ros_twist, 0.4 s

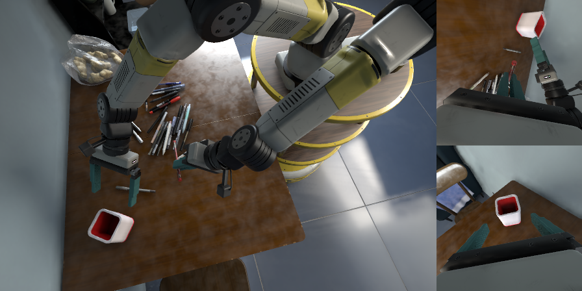R 339 -819 887, 60 -39 -70, -55 -84 0, 110. L 313 -613 928, -26 -66 -70, -20 -67 71, 7. Camera 530 -534 1518, -39 6 -92, 23 97 -3

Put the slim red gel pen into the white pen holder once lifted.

right_twist: {linear: {x: 0.100, y: -0.067, z: -0.123}, angular: {x: 0.01, y: 0.00, z: 0.00}}
right_gripper: {position: 0.110}
left_twist: {linear: {x: 0.000, y: -0.001, z: -0.001}, angular: {x: 0.00, y: 0.00, z: 0.00}}
left_gripper: {position: 0.000}
